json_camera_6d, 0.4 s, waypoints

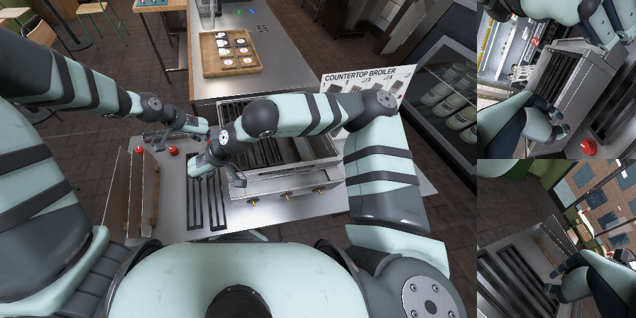R -102 57 479, -2 43 90, -99 14 -9, 4, tips 12 27 104, 13 51 106, 5 36 62, -8 34 55. L -125 -69 552, -3 31 95, -99 15 -8, 4, tips 13 -27 104, 13 -52 106, 5 -36 62, -8 -34 55. Base. Head 0 60. Camera 1388, 0 -49 -87
{"right": {"position": [-0.102, 0.057, 0.479], "rotation": [0.163, 0.894, -0.417, -0.986, 0.138, -0.088], "gripper": 0.004, "thumb": [0.012, 0.027, 0.104], "index": [0.013, 0.051, 0.106], "middle": [0.005, 0.036, 0.062], "ring": [-0.008, 0.034, 0.055]}, "left": {"position": [-0.125, -0.069, 0.552], "rotation": [0.164, 0.938, -0.304, -0.986, 0.145, -0.083], "gripper": 0.004, "thumb": [0.013, -0.027, 0.104], "index": [0.013, -0.052, 0.106], "middle": [0.005, -0.036, 0.062], "ring": [-0.008, -0.034, 0.055]}, "base": [0.000, 0.000, 0.000], "head": [0.002, 1.051]}

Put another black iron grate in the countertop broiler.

{"right": {"position": [-0.166, 0.135, 0.539], "rotation": [0.172, 0.898, -0.405, -0.985, 0.149, -0.086], "gripper": 0.003, "thumb": [0.013, 0.027, 0.104], "index": [0.014, 0.052, 0.105], "middle": [0.005, 0.036, 0.062], "ring": [-0.008, 0.034, 0.055]}, "left": {"position": [-0.186, 0.016, 0.607], "rotation": [0.164, 0.939, -0.303, -0.986, 0.144, -0.088], "gripper": 0.004, "thumb": [0.013, -0.027, 0.105], "index": [0.013, -0.052, 0.106], "middle": [0.005, -0.037, 0.063], "ring": [-0.008, -0.034, 0.055]}, "base": [0.000, 0.000, 0.000], "head": [0.002, 1.050]}
